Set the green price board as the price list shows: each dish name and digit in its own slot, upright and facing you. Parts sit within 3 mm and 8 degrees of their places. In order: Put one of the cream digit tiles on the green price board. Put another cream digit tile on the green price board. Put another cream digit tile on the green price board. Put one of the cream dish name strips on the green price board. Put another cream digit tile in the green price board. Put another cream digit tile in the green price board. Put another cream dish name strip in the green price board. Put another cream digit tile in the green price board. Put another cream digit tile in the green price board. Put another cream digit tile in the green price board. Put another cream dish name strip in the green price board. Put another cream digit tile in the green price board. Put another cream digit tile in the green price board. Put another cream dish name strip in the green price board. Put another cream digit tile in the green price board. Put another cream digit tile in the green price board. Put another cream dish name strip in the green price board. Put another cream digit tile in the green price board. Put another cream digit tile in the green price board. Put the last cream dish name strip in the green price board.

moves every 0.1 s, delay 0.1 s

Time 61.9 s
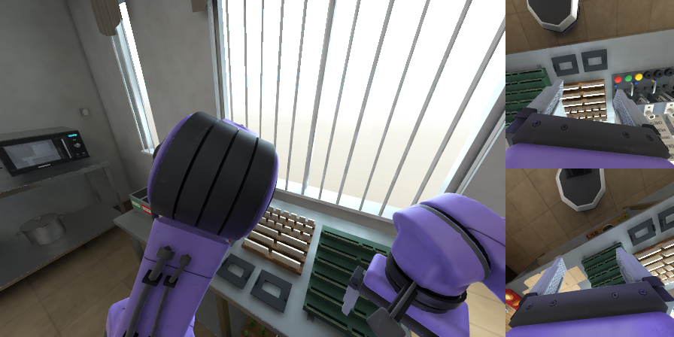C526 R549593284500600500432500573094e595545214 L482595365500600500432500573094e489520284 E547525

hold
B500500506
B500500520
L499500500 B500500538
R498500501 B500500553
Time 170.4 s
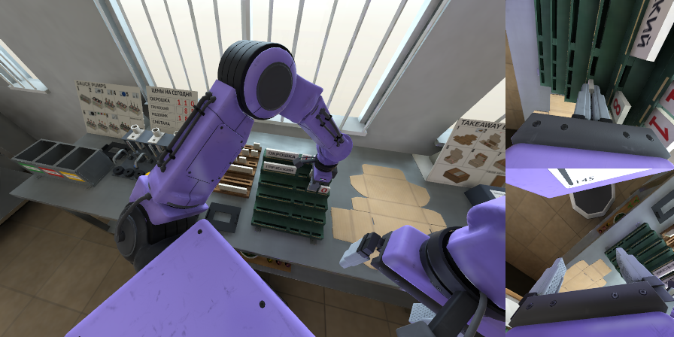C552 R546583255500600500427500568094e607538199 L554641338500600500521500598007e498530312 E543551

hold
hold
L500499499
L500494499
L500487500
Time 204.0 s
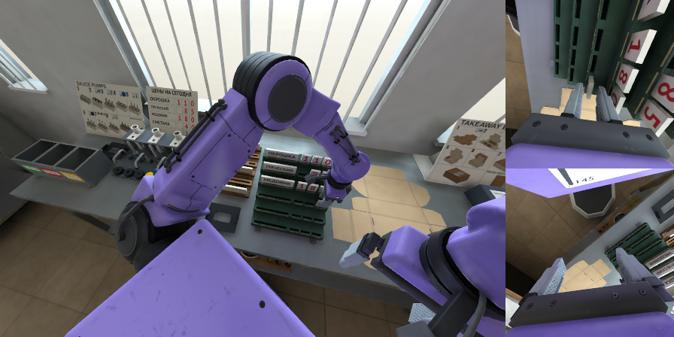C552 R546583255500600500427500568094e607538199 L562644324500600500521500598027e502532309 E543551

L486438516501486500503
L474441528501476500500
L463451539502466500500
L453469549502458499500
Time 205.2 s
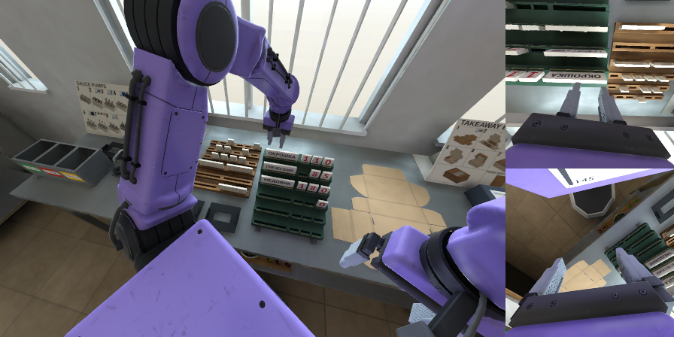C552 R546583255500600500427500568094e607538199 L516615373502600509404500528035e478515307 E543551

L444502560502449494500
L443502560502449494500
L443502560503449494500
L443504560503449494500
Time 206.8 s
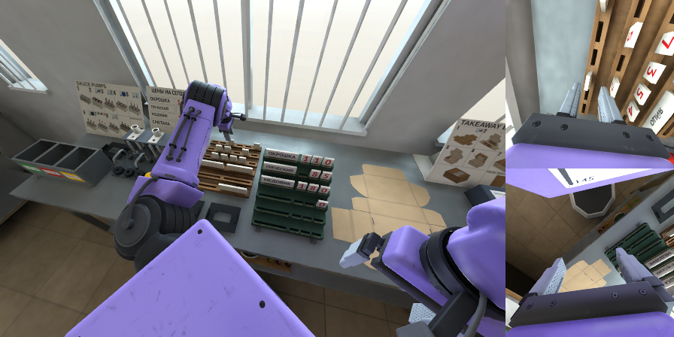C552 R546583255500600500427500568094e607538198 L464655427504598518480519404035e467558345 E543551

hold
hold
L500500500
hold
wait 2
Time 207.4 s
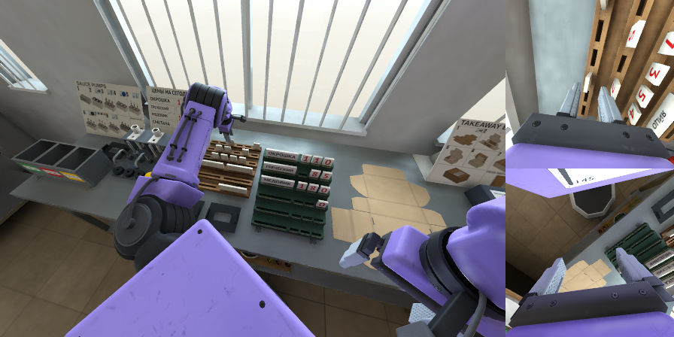C552 R546583255500600500427500568094e607538199 L464657427504598519480519404035e467560345 E543551

L501505501
L501510502
L501518503
L501522505
L500520504
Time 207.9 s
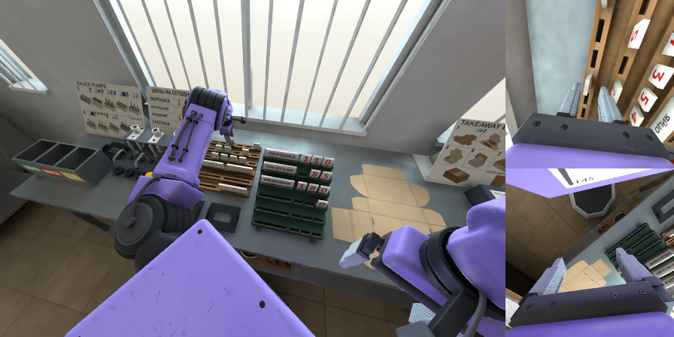C552 R546583255500600500427500568094e607538199 L464660428504598519479519404035e467563346 E543551

L501514503
L500507501
hold
hold
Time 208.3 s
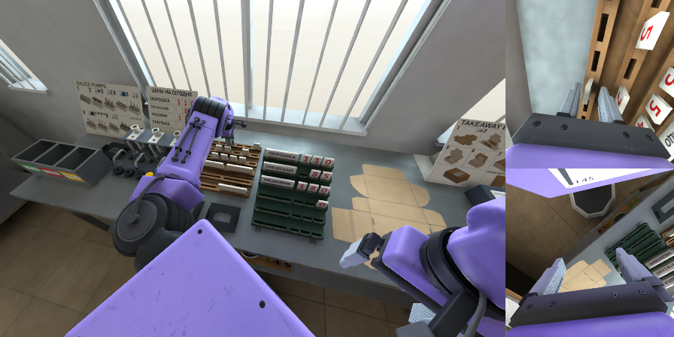C552 R546583255500600500427500568094e607538198 L464666429504598518480519404035e467569347 E543551

hold
hold
L500500500500500500465
hold
hold
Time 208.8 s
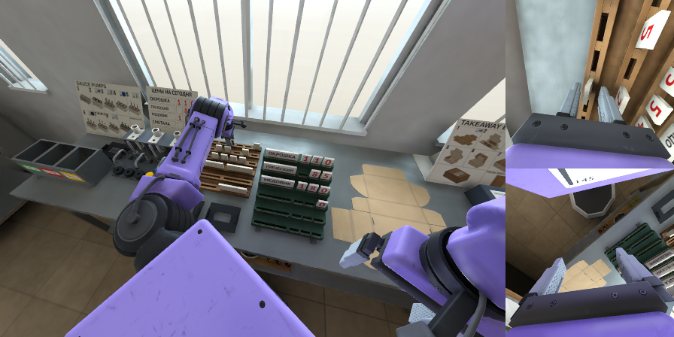C552 R546583255500600500427500568094e607538199 L464666429504598519480519404035e466569347 E543551

hold
hold
hold
L500494500
L500487498
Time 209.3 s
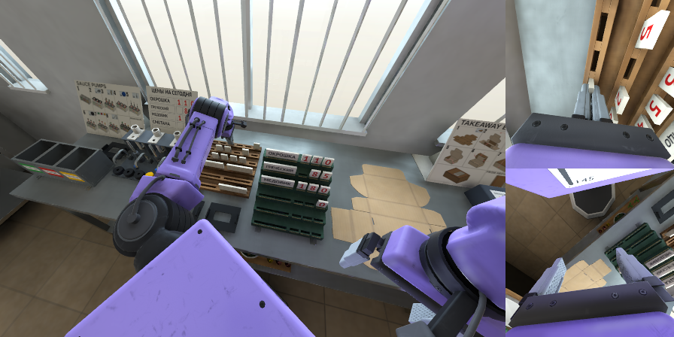C552 R546583255500600500427500568094e607538199 L464666429504598518480518404007e466570347 E543551

L500473497
L501462493501502500500
L501454482500509502500
L501453468499516504500
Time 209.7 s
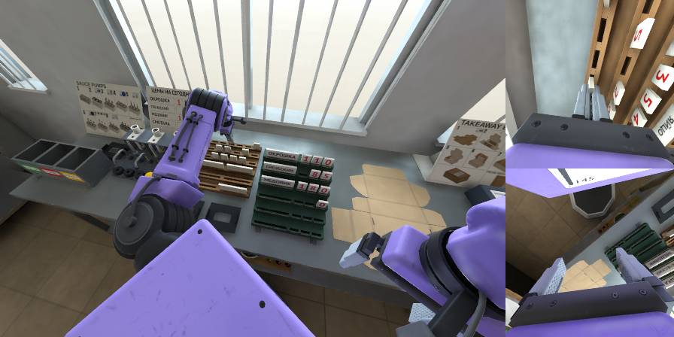C552 R546583255500600500427500568094e607538198 L464660429504598519479519404007e467561345 E543551

L502460450499525505500
L503469435498533506500
L503480425498538507500
L503487422497540508500
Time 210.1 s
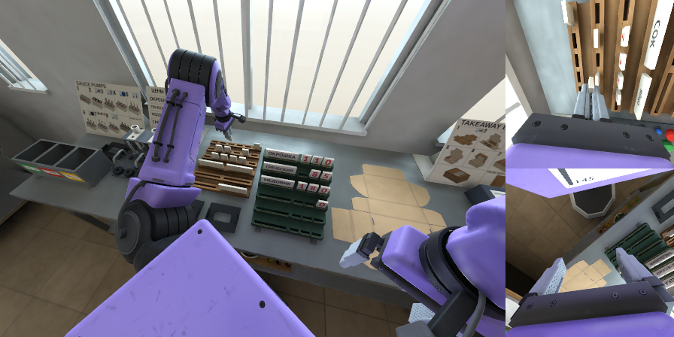C552 R546583255500600500427500568094e607538199 L465643412504598518452518414007e467537336 E543551

L504493421497541508500
L506494421497542507500
L511495421497544507500
L518494423497546507500
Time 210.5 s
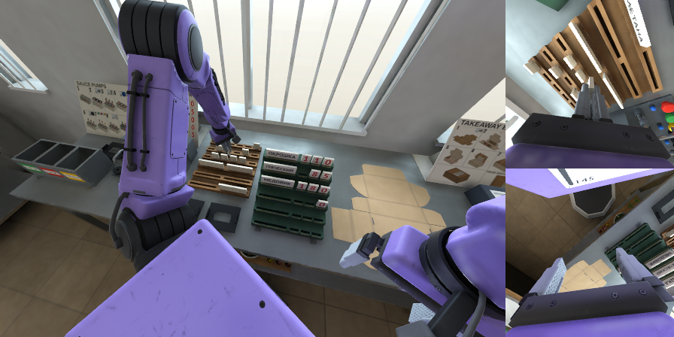C552 R546583255500600500427500568094e607538199 L467639384503599515414510450007e464520322 E543551

L527494426497548507500
L536494431497550506500
L546494438497551506500
L554494445497552505500
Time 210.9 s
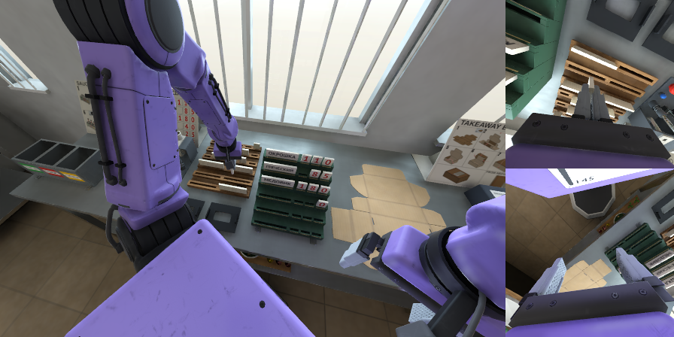C552 R546583255500600500427500568094e607538199 L475637360502599512400502500007e464511307 E543551

L562494454497551505500
L567494463497549504500
L572495472497546503500
L575495478497544502500
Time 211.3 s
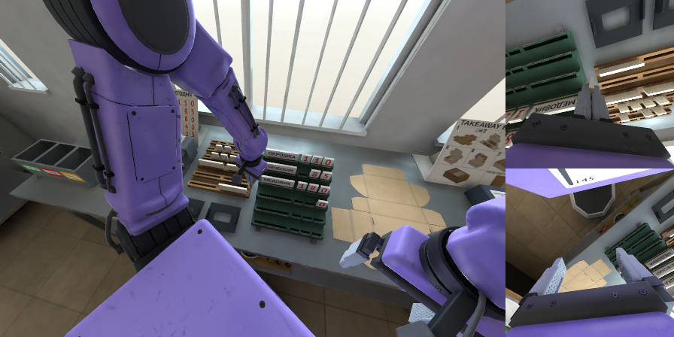C552 R546583255500600500427500568094e607538199 L495634341501600508421496561007e470509300 E543551

L576495482497542502500
L574495484497540501500
L569497485497537501500
L563499486498534500500
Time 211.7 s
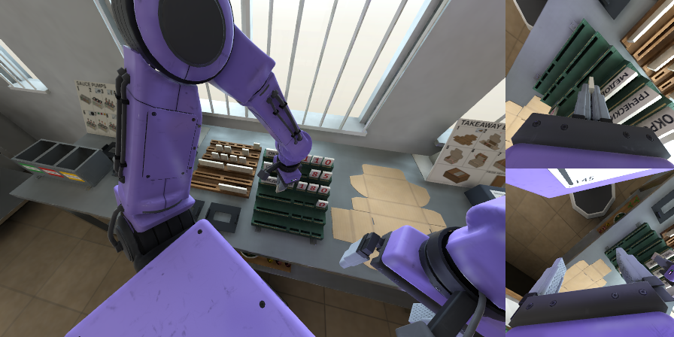C552 R546583255500600500427500568094e607538199 L525632332500600504471496596007e479513303 E543551

L554502488498529500500
L545504491498524500500
L533509493499518500500
L522513495499512499500
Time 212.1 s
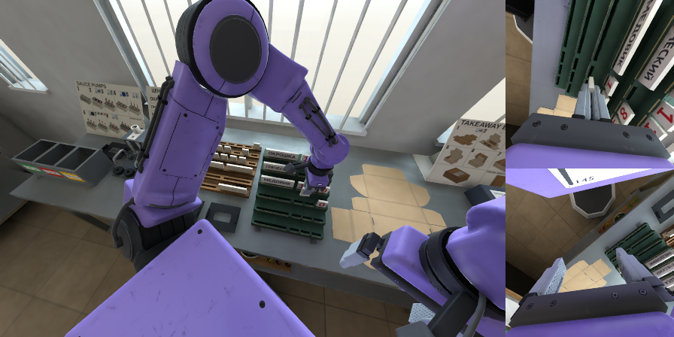C552 R546583255500600500427500568094e607538199 L546632328499600501509499600007e488520309 E543551

L512519497500507499500
L505523499
L501520500
L500514500
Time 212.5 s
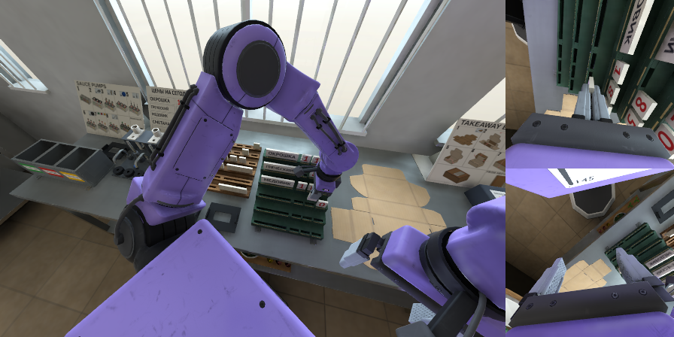C552 R546583255500600500427500568094e607538199 L552639327500600500521500598007e494526311 E543551

L500507500
hold
hold
hold
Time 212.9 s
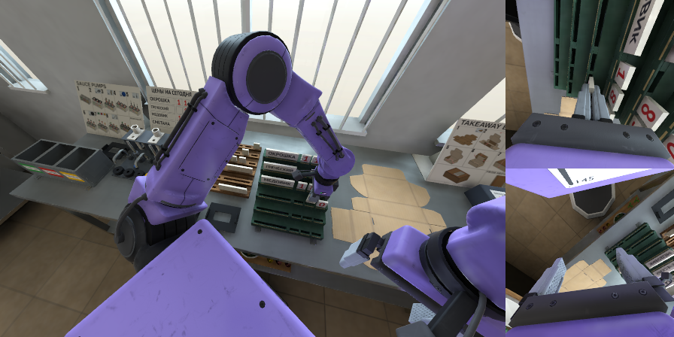C552 R546583255500600500427500568094e607538199 L552643327500600501521499598007e495527312 E543551

hold
L500502500
L499504500
L499506499499500500500
L499506499
L500506500
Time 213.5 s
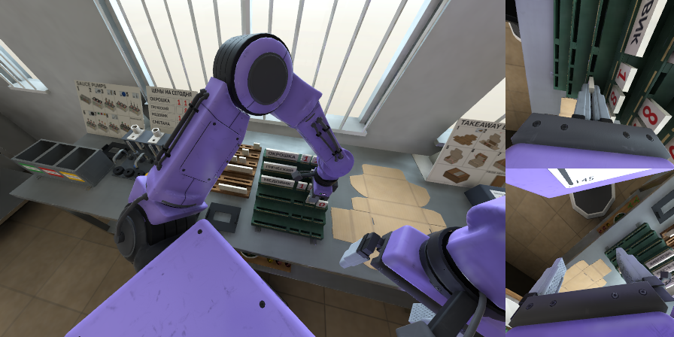C552 R546583255500600500427500568094e607538199 L552644327500600500521500598007e496528312 E543551

L500506500
L500507500
L500507500
L500507500
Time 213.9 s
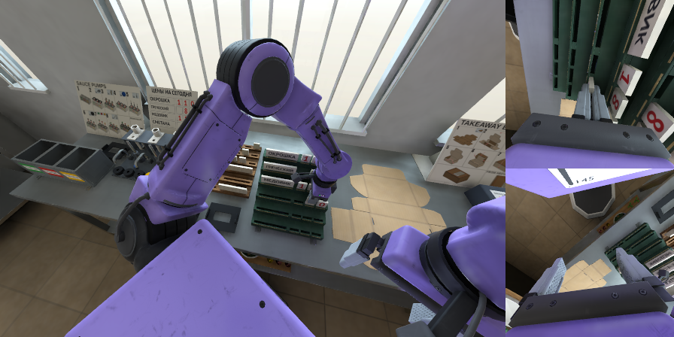C552 R546583255500600500427500568094e607538199 L552646326500600500521500598007e497530313 E543551

L500506500
L500505500
hold
L500500500
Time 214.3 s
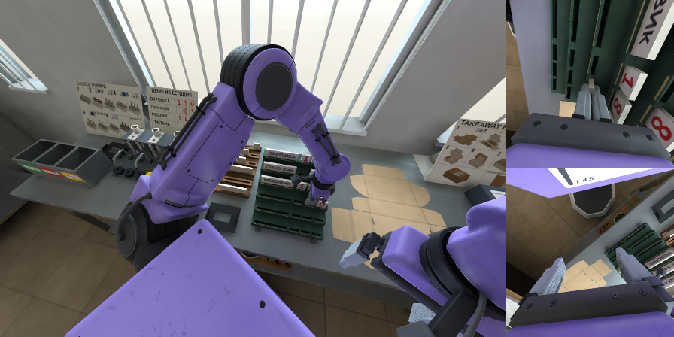C552 R546583255500600500427500568094e607538199 L552649326500600500521500598007e498531313 E543551

hold
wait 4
L500500500500500500515
hold
hold
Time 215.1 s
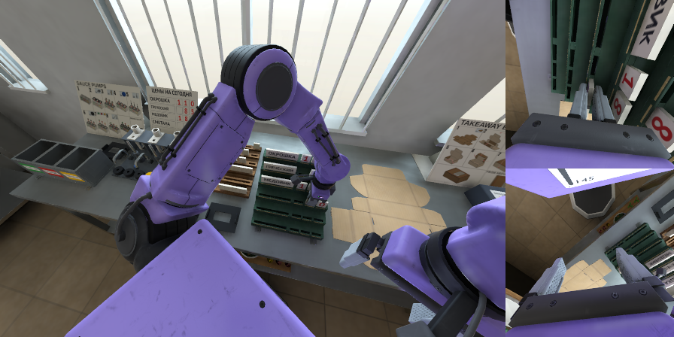C552 R546583255500600500427500568094e607538199 L552649327500600500521500598022e498531313 E543551

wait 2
L499496500
L499491500
L498482500500498500500
L496472500500496500500
